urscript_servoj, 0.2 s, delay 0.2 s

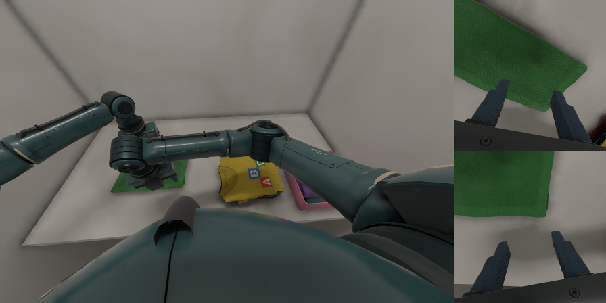R joints 66 -7 -83 88 52 -100 83, 389 117 895, 24 -4 -97, 11 -99 7, 54. L joints 73 34 -79 84 80 -88 -125, 513 162 896, -3 -7 -100, 12 -99 6, 54. Torso joints 410. Base. Head -14 50. Camera 104 -19 1334, 62 -16 -77, -24 -97 0
servoj([1.1541, -0.1166, -1.4571, 1.5381, 0.9068, -1.7511, 1.4453]) # right
rq_move(131) # right
servoj([1.2773, 0.5990, -1.3868, 1.4648, 1.3981, -1.5334, -2.1745]) # left
rq_move(129) # left
set_torso([0.410])
set_base([0.000, 0.000, 0.0000])
set_head([-0.2466, 0.8711])

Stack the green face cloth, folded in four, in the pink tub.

servoj([1.1099, -0.0974, -1.4276, 1.5195, 0.8828, -1.7096, 1.5276]) # right
servoj([1.2924, 0.4516, -1.4389, 1.3874, 1.3838, -1.5777, -2.2223]) # left
set_base([0.000, 0.000, 0.0001])
